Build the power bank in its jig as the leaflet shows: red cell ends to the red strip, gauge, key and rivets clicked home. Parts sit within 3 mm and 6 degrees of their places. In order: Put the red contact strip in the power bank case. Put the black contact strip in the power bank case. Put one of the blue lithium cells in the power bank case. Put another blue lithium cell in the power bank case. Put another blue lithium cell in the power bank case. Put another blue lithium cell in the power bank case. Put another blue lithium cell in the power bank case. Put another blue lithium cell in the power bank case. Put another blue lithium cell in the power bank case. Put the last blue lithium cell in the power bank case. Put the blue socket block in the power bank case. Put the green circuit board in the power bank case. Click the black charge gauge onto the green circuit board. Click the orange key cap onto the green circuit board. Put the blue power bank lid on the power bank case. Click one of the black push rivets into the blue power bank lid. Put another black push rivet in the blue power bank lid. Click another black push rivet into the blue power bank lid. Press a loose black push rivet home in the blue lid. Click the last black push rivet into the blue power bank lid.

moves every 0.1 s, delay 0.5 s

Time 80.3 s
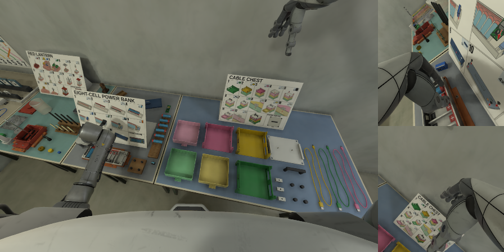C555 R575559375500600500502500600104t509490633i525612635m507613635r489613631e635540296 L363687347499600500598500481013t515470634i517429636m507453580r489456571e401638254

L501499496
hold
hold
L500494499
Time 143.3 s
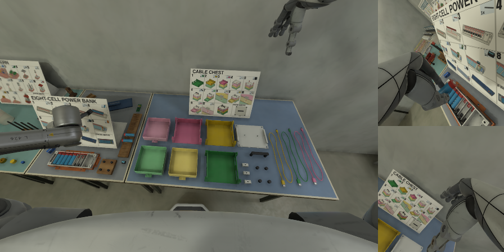C555 R575559375500600500502500600104t509490633i525612635m507613635r489613631e636539296 L355652337480597486593514465005t516465634i517436635m507451568r489454560e348559270

L496535495501496501500t500483494
L499522498t500483494
L501510499t500484495
Lt500484495
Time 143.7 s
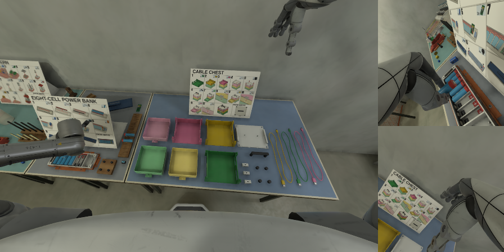C555 R575559375500600500502500600104t509490633i525612635m507613635r489613631e636539296 L344668329481596481598516485005t516465634i517436635m507451568r489454560e350569270

Lt500484495
Lt500483494
Lt500483494
Lt500483494
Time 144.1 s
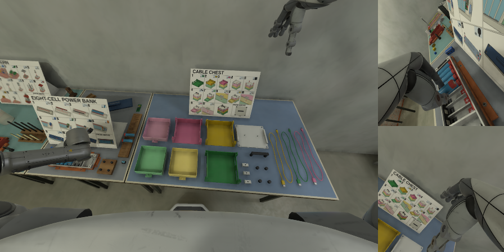C555 R575559375500600500502500600104t509490633i525612635m507613635r489613631e636539296 L341684327481596480598517492005t516465634i517436635m507451568r489454560e353581272

Lt500484495
L501498500t500484495i503516494
Lt500484495
Lt500483494
L500499499t499483494
Lt499483494
L500501498503500499500t499483494
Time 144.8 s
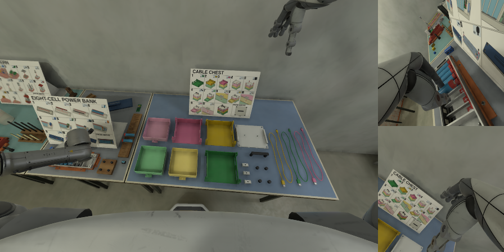C555 R575559375500600500502500600104t509490633i525612635m507613635r489613631e636539296 L342685327481596481598517492005t516465634i517436635m507451568r489454560e354581272

L499505497508499499500t499483495
L499505496509499500500t499483495
L500504497507500500500t499483494
L500503498502500500500t499483494
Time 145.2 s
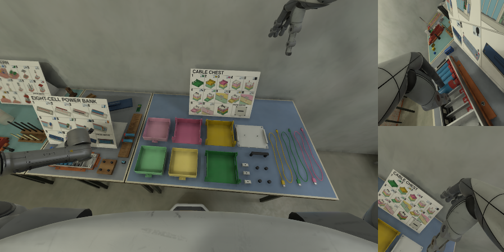C555 R575559375500600500502500600104t509490633i525612635m507613635r489613631e636539296 L342685327481596481598517492005t516465634i518436635m507451568r489454560e354581272

L501502498497500500500t499483494
L501501499494500500500t499483494e504501511
L500501501492500501500t499483494
L500502501493500501500t499483494
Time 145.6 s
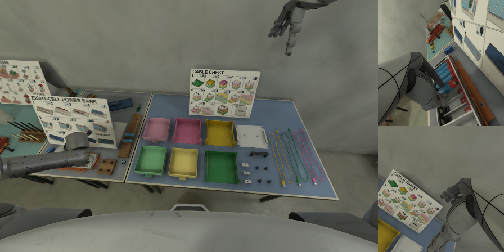C555 R575559375500600500502500600104t509490633i525612635m507613635r489613631e636539296 L341687327482598490598517494005t516465634i518436635m507451568r489454560e353582269

L501503500t499483494
L501502500t499483494
Lt499483495
Lt499483495
